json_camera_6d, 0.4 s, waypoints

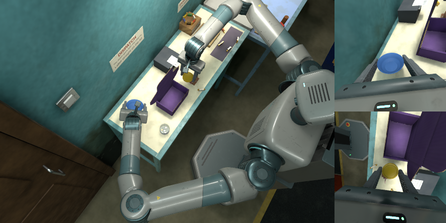R 113 -190 1257, -2 34 94, -84 -52 17, 61. L -171 -34 1236, -8 -39 92, 98 12 14, 90. Base. Camera 2083, 2 -35 -94
{"right": {"position": [0.113, -0.190, 1.257], "rotation": [-0.545, 0.784, -0.297, -0.838, -0.519, 0.170], "gripper": 0.061}, "left": {"position": [-0.171, -0.034, 1.236], "rotation": [0.160, -0.913, -0.374, 0.984, 0.116, 0.137], "gripper": 0.090}, "base": [0.000, 0.000, 0.000]}

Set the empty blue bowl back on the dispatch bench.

{"right": {"position": [0.073, -0.101, 1.221], "rotation": [-0.545, 0.782, -0.303, -0.838, -0.518, 0.171], "gripper": 0.046}, "left": {"position": [-0.192, -0.054, 1.272], "rotation": [0.022, -0.756, -0.654, 0.998, -0.017, 0.053], "gripper": 0.084}, "base": [0.000, 0.000, 0.000]}
